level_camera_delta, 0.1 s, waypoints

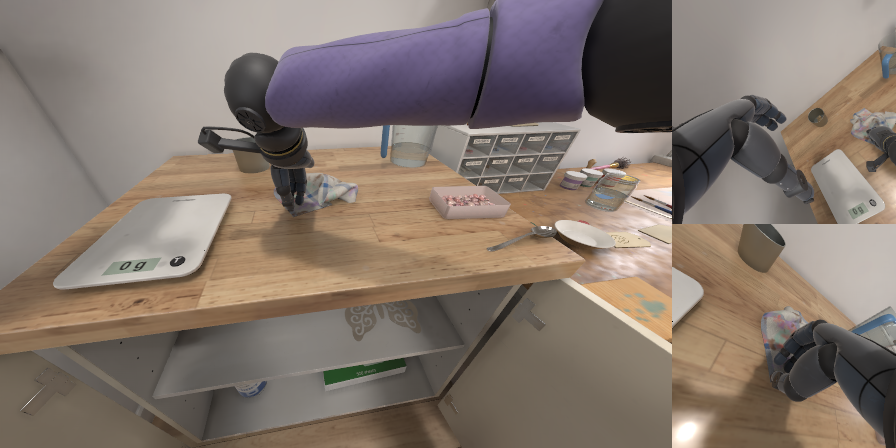R -80 208 359, 0 100 -5, 14 5 99, 8, tips 17 30 103, 26 54 105, 7 54 105. L -228 -213 290, 0 100 0, 15 0 -99, 83, tips 17 11 104, 26 -92 107, 7 -92 107. Head -9 36. Camera 236, 0 58 81, 100 0 0

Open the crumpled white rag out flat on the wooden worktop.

R501501500500498500513t499492502i500505502m500505502 L501500500500500500500 E500500
